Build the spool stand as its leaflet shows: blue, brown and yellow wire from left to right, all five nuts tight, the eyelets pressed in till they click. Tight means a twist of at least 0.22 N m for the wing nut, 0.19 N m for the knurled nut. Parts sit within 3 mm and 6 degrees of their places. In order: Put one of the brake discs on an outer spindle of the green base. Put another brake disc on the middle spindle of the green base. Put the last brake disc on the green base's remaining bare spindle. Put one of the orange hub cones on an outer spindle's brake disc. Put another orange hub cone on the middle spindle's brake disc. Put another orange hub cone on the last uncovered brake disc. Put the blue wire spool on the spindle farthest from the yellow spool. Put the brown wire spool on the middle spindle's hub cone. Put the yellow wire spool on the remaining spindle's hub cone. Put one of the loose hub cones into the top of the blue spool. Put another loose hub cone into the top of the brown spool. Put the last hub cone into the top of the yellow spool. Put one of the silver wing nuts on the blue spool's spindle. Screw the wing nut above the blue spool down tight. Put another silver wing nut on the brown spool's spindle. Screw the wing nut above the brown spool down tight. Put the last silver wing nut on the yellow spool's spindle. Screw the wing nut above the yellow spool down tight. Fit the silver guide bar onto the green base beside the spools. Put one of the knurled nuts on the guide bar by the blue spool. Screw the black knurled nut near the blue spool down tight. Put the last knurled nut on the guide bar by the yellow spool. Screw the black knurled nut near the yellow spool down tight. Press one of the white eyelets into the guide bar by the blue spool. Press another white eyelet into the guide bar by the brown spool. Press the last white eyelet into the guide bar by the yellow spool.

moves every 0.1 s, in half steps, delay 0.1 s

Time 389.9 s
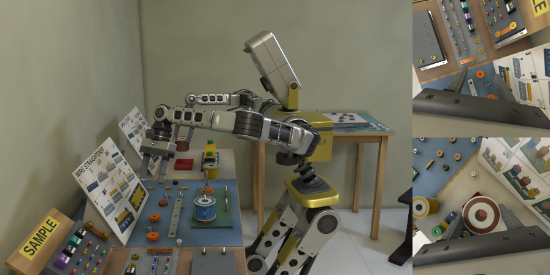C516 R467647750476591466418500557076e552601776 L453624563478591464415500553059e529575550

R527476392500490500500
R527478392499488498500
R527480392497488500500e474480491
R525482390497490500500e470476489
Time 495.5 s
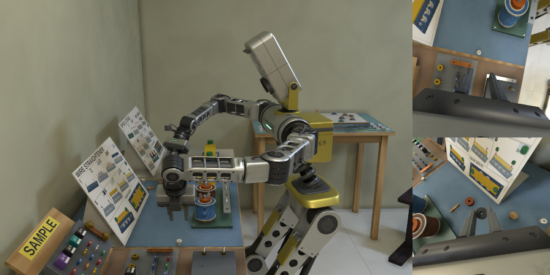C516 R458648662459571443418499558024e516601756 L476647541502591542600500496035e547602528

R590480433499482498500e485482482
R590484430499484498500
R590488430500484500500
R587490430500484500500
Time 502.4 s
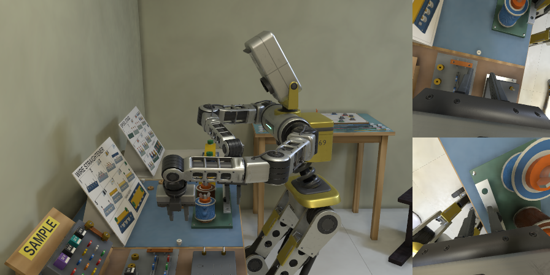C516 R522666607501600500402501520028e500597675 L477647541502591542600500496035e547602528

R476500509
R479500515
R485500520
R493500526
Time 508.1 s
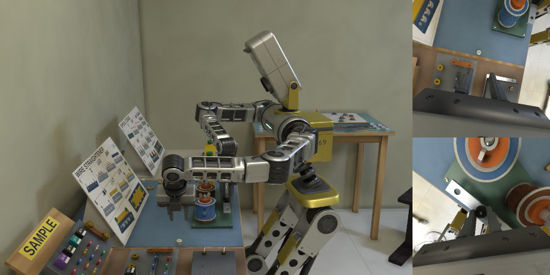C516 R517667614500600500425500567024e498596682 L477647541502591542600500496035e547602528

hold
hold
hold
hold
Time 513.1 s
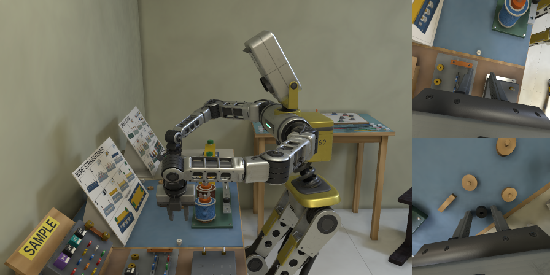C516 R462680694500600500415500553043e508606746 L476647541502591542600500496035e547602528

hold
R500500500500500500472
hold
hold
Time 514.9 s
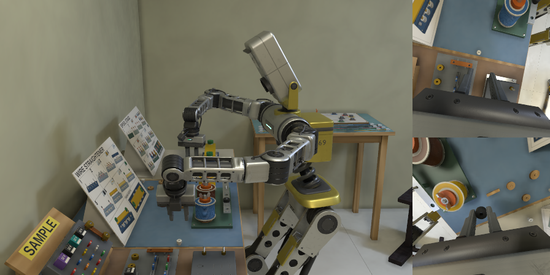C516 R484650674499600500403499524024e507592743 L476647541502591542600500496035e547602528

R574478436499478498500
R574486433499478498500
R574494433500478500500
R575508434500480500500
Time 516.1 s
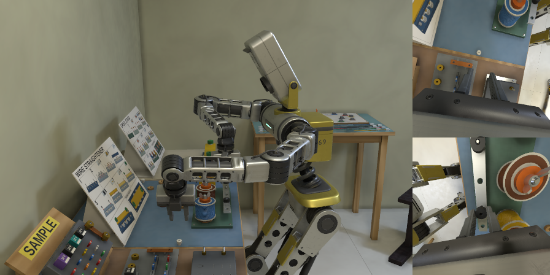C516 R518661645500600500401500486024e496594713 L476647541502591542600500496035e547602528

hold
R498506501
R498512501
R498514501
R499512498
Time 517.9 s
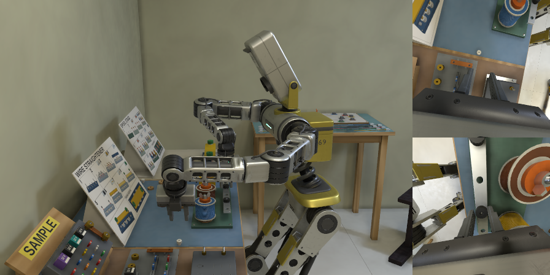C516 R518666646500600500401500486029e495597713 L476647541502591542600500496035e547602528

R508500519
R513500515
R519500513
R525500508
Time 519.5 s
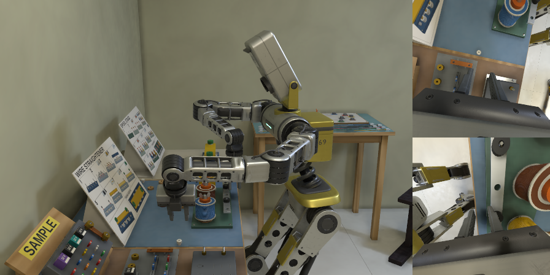C516 R526666642500600501401500486028e495598705 L477647541502591542600500496035e547602528

R473500496
R477500501
R480502507
R482502513
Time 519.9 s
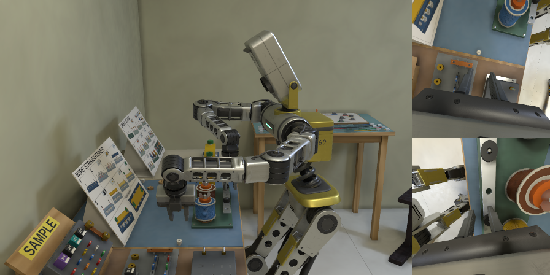C516 R521666640500600500401500485029e495598706 L477647541502591542600500496035e547602528

R485502520
R491500533
R496500542e505490540
R501502536
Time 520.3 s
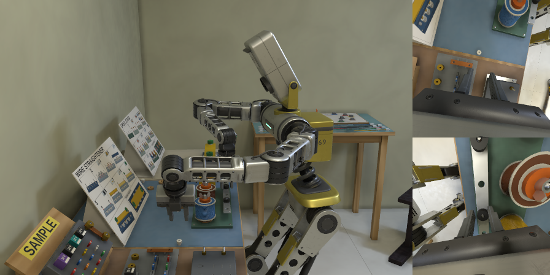C516 R518666645499600500401499486029e495598711 L476647541502591542600500496035e547602528

R506502526
R513502518
R519502513
R525500508
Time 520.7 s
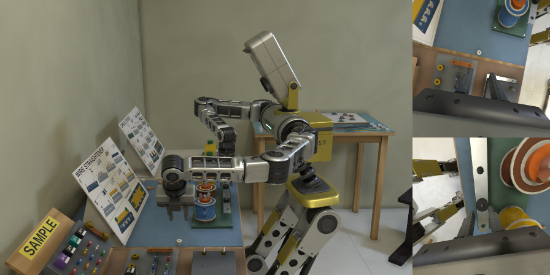C516 R519666650499600500401499486030e496597717 L476647541502591542600500496035e547602528

R528500503
R526502497
R522502492
R517500486
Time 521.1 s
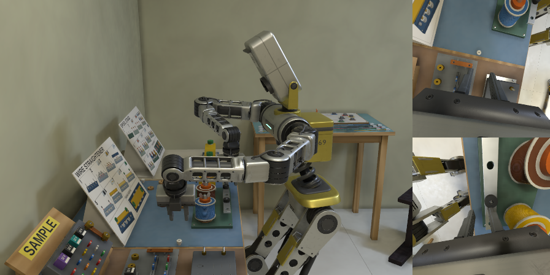C516 R523666651499600501401499486029e496597716 L476647541502591542600500496035e547602528

R513500478
R509502464
R504502455
R499502462
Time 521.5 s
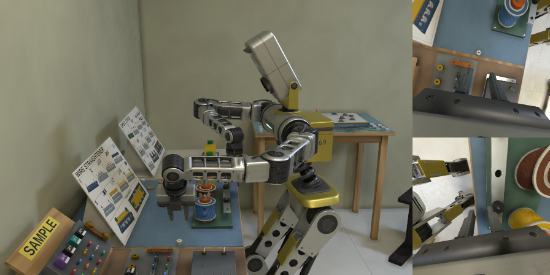C516 R527666647500600501401500486028e495597711 L477647541502591542600500496035e547602528

R493500472
R486500480
R481500487
R475500492
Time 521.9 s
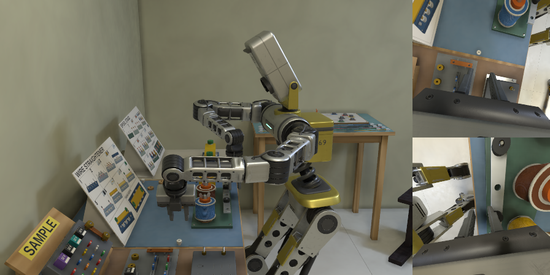C516 R526666641500600500401500486028e495598705 L477647541502591542600500496035e547602528

R473500496
R476500502
R480502507
R482502513
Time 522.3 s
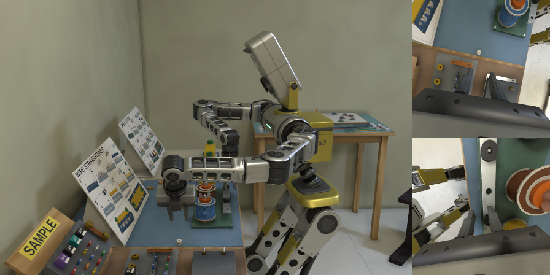C516 R521666640500600499401500485029e495598706 L477647541502591542600500496035e547602528

R487502522
R493500535
R497500544
R492500530
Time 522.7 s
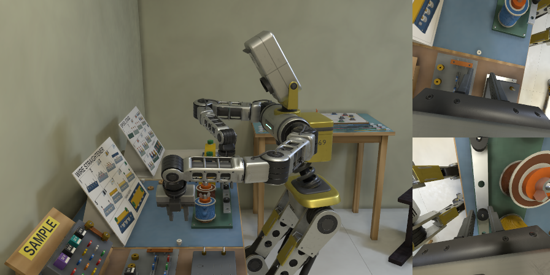C516 R518666645499600499401499486029e495598711 L476647541502591542600500496035e547602528

R484502508
R486502477
R501500460
R509500467
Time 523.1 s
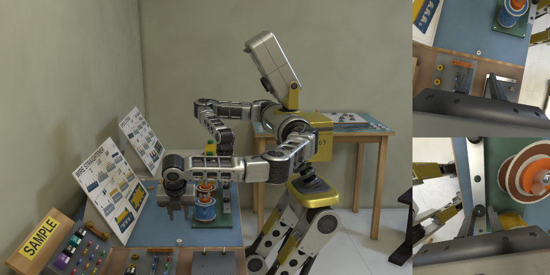C516 R517667646500600500401500485030e495598714 L477647542502591542600500496035e547602528

R515500490e498494488
R512500521e501492520
R499500540e505494540
R490500532
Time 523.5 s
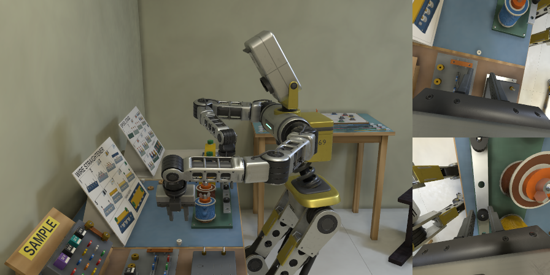C516 R518667645499600500401499486030e495597711 L476647541502591542600500496035e547602528

R484500508
R489500478
R499500459
R509500467
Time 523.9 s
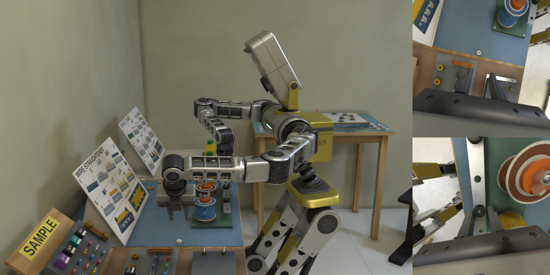C516 R517667645500600500401500485029e495597713 L477647542502591542600500496035e547602528

R515500490
R511500519
R501500538500502500500
R498502525502516499500
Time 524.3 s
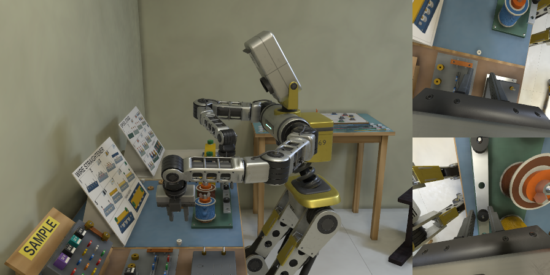C516 R518667644499600500401499486030e495598710 L476647541502591542600500496035e547602528

R496502498502528499500
R495500488502522499471
R496500493500508500500
hold
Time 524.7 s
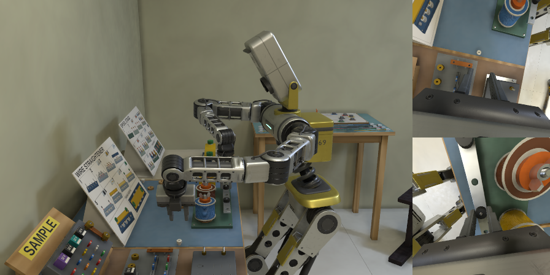C516 R518667645500600501400500500023e495598712 L476647541502591542600500496035e547602528

hold
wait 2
R499500498498542501500
R499500498498584501500
R499500498500602500500e500498500
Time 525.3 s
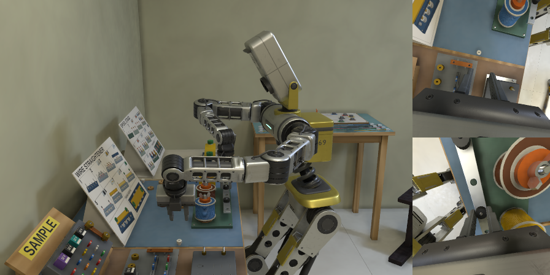C516 R518667645500600501401500511023e495598712 L477647541502591542600500496035e547602528

R500500500500470500500
hold
hold
hold
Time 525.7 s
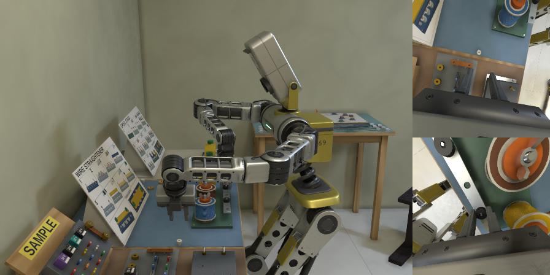C516 R518667645500600500403500524023e495598712 L476647541502591542600500496035e547602528

hold
R501500502500538500500
R501500502500574500500
R501500502500588500500
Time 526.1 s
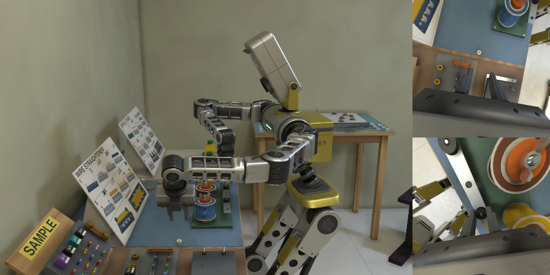C516 R518667645500600500403500526023e495598712 L476647541502591542600500496035e547602528

R501500502500592500500
R500500500500592500500
R500500500500592500500
R499500498500592500500
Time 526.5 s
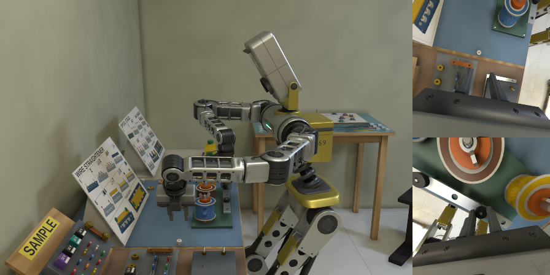C516 R518667645500600500438500579024e495599713 L476647541502591542600500496035e547602528

R500500500500586500514
R500500500500556500510
R500500500500522500500
hold
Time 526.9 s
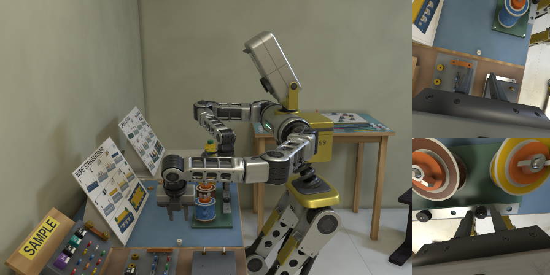C516 R518667645500600500490500599036e495600713 L476647541502591542600500496035e547602528

hold
hold
R497470500501504502500
R493438504500506503500
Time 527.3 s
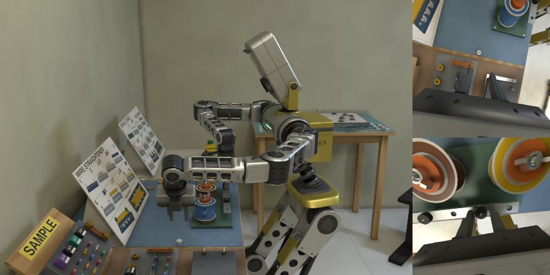C516 R518666645500600500492500600034e495600713 L476647541502591542600500496035e547602528

R477420514498510507500e509444524
R458418525501514510500
R436430535502516512500
R419450544501516510500
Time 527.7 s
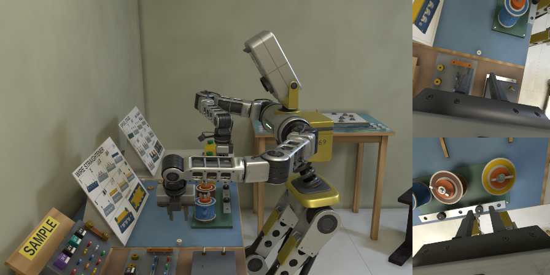C516 R511649649494600500501500600034e497590717 L477647541502591542600500496035e547602528

R410470552501516510500
R407486554502516512500
R406498553502516512500
R404506554502516512500
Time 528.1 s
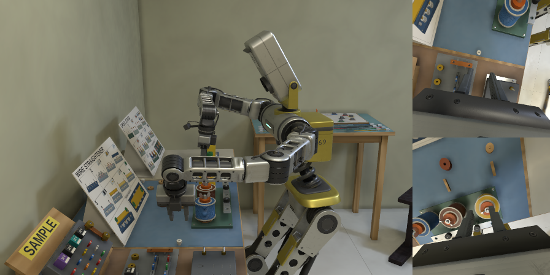C516 R492644660487599502513500599034e501587730 L477647541502591542600500496035e547602528

R406512555502516512500
R407516554502516512500
R409520553505516512500
R409524553505516512500
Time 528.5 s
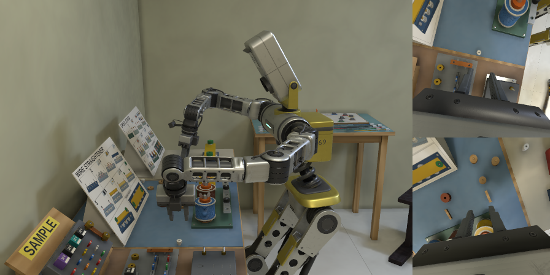C516 R474646670480598504523500597034e504590737 L476647541502591542600500496035e547602528

R409528553505516512500
R409530553503516513500e500514503
R410532552503514513500e496510495
R410534552503514510500
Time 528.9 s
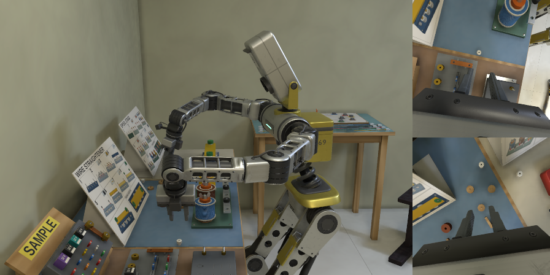C516 R454652682473596510535500594034e504594739 L476647541502591542600500496035e547602528

R412538550503516510500
R415542551505516512500
R419544547506516510500
R425544542506514510500
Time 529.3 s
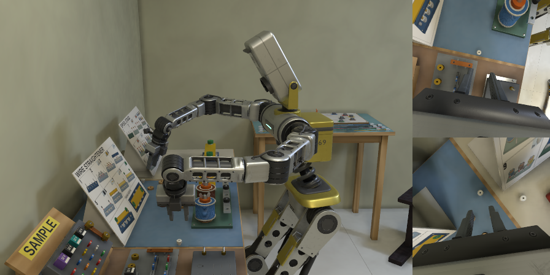C516 R433661695467593518547500588034e502598736 L476647541502591542600500496035e547602528

R448542528504510507500
R470534514502506506500
R487520503
hold
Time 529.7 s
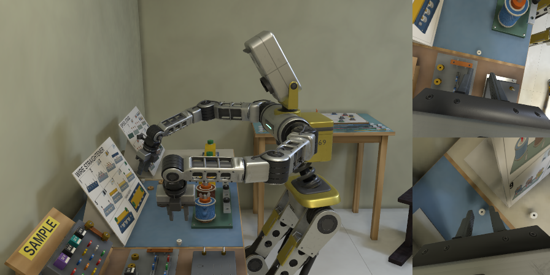C516 R423669700465591523553499585034e499603730 L476647541502591542600500496035e547602528

hold
hold
R500518497
R500534497
R502540499
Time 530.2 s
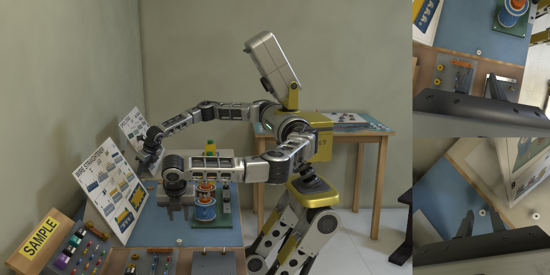C516 R423670700464591523553500585034e499605729 L477647541502591542600500496035e547602528

R500532500
R499518498
hold
hold
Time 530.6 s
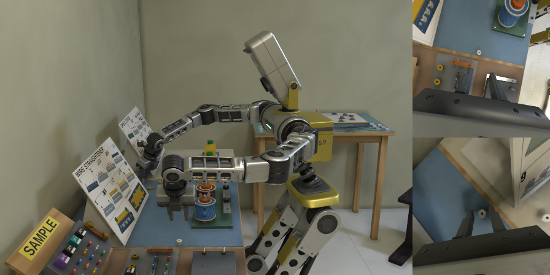C516 R423677700464591523553500585034e499608728 L476647541502591542600500496035e547602528

R501500502500500500475
hold
hold
hold
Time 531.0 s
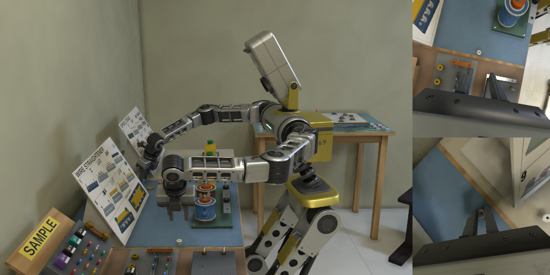C516 R423677700464591523553500585016e499608728 L476647541502591542600500496035e547602528

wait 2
R503482495500496500500
R511462485500492500500
R530452464500482500500
R548454445500472500500
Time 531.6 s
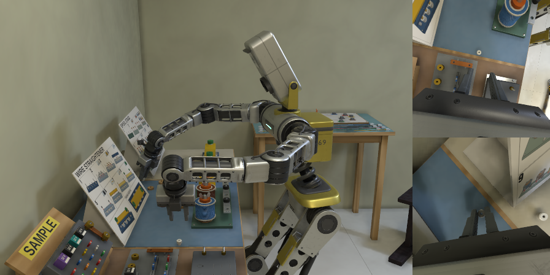C516 R424673699464591522550500586016e499606729 L476647541502591542600500496035e547602528

R560454432500466500500
R565456425499464498500e507468515
R568458420499464498500e504466505
R571460420499464498500e502472499
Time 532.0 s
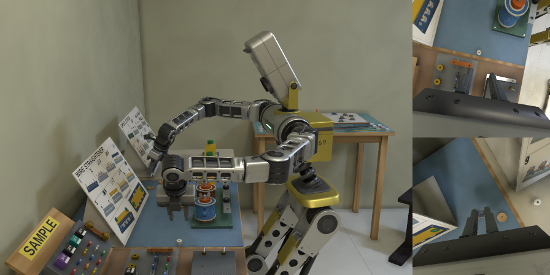C516 R434665687459590514532500595016e501599734 L476647541502591542600500496035e547602528

R571462420500462500500
R571462420500462500500
R571466417500462497500
R571466417500464497500
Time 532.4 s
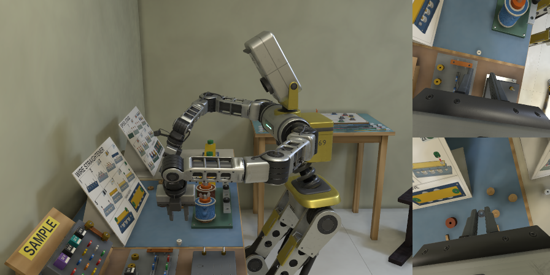C516 R451655668457590501501500600016e501594733 L476647541502591542600500496035e547602528

R573468418500464500500
R574470417500462500500
R574472417499462498500
R574476417499462498500e490480454
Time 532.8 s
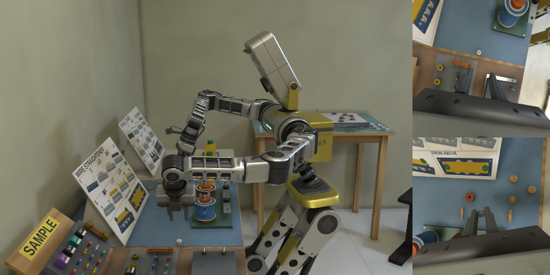C516 R467648650459591489474500596016e499591727 L476647541502591542600500496035e547602528

R574478417500462500500e490478448
R576480416500464500500
R579486416500464500500
R577490417499464498500
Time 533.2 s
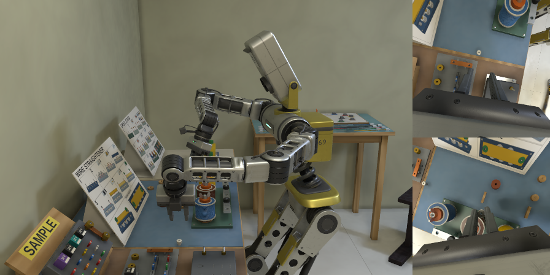C516 R483643632464591478448500585016e497587715 L477647541502591542600500496035e547602528

R577494417499462498500
R576502416500462500500
R577514417500462500500
R574530420499464498500
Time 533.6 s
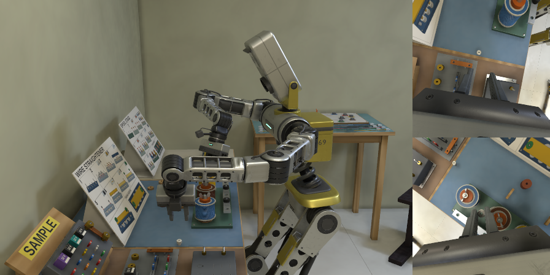C516 R498641616471591470429500570016e496586700 L476647541502591542600500496035e547602528

R564552433497464500500e506526438
R550570448498464501500
R531572469500472500500
R513560487499482498500
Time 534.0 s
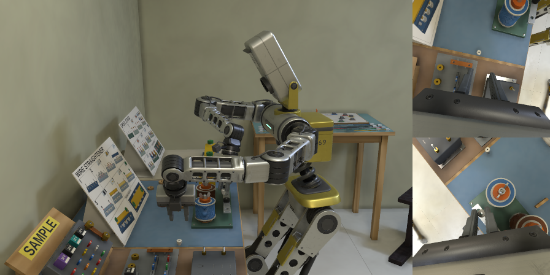C516 R514652599481591463411500545016e498592686 L476647541502591542600500496035e547602528

R503534497499490498500
R500512500
hold
hold
